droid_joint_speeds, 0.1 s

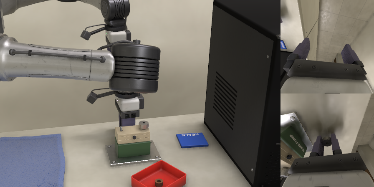R joints 89 22 -113 108 82 -68 86, 441 -46 32, 0 0 -100, -3 100 0, 24. L joints 90 45 -92 118 89 -88 73, 450 175 161, 0 0 -100, 0 100 0, 94. Torso joints 388. Camera 223 -1149 650, 21 89 -42, 97 -22 1

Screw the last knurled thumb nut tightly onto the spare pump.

[0.25, 0.06, 0.08, 0.15, 0.24, -0.10, -0.92, 0.84, 0.03, 0.01, 0.02, 0.01, 0.04, -0.03, 0.01, 0.00, -0.022]
